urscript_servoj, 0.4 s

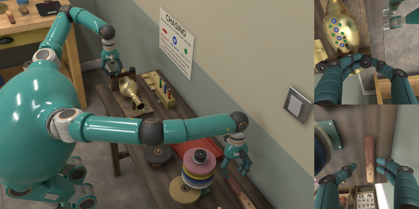R joints 126 77 -106 45 104 -85 -4, 610 -572 99, 0 -19 -98, 100 -7 1, 46, tips 0 -32 145, 12 31 146, -12 31 147. L joints 131 87 -82 130 -70 87 -121, 399 211 129, 2 0 -100, -98 22 -2, 21, tips 0 19 144, 12 -18 146, -12 -21 146. Torso joints 338. Base. Camera 3 -1144 1092, 33 69 -64, 90 -43 1
servoj([2.1909, 1.3486, -1.8518, 0.7842, 1.8121, -1.4895, -0.0650]) # right
rq_move(162) # right
set_thumb([0.000, -0.032, 0.145]) # right
set_index([0.012, 0.031, 0.146]) # right
set_middle([-0.012, 0.031, 0.147]) # right
servoj([2.2949, 1.5185, -1.4353, 2.2726, -1.2228, 1.5244, -2.1145]) # left
rq_move(212) # left
set_thumb([0.000, 0.019, 0.144]) # left
set_index([0.012, -0.018, 0.146]) # left
set_middle([-0.012, -0.021, 0.146]) # left
set_torso([0.338])
set_base([0.000, 0.000, 0.0000])

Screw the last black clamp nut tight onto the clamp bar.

servoj([2.1881, 1.3473, -1.8520, 0.7835, 1.8129, -1.4879, -0.0650]) # right
rq_move(161) # right
set_thumb([0.000, -0.033, 0.145]) # right
set_index([0.012, 0.031, 0.147]) # right
servoj([2.2449, 1.5234, -1.3830, 2.2693, -1.2265, 1.5410, -2.8713]) # left
rq_move(243) # left
set_thumb([0.000, -0.010, 0.130]) # left
set_index([0.012, 0.002, 0.138]) # left
set_middle([-0.012, 0.005, 0.136]) # left
set_torso([0.339])
